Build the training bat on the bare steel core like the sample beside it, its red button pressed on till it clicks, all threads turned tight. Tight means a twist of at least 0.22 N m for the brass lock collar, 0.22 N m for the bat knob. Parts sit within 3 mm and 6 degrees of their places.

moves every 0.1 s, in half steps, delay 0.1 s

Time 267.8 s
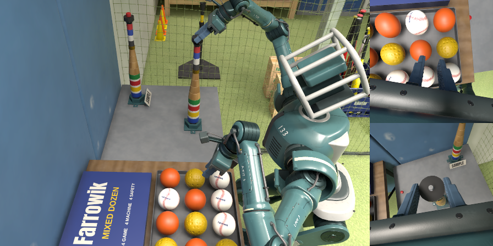C542 R516640536430571507509500600046e608643566 L523687401460591514533500594024e554672327

R500502500500564500500
R502502502500580500500
R502502504498588500500e462438432
R502502504498588500500
R504502504500588500500
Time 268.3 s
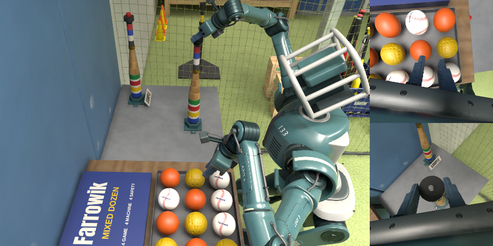C542 R517640537448571547567500575046e602632556 L523687401460591514533500594024e554672327

R504502502500588500500e446458411
R504500500500574502500e458464416
R504500498500556502500
R502500500500532500500
hold
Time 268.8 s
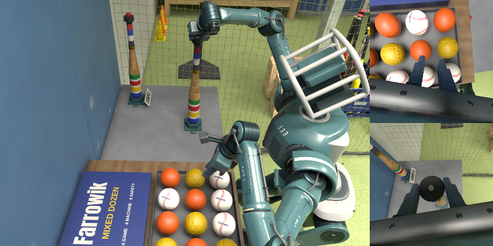C542 R518640537486571569598500520046e590622536 L523687401460591514533500594024e554672327

hold
hold
R500500500500500500513
hold
hold
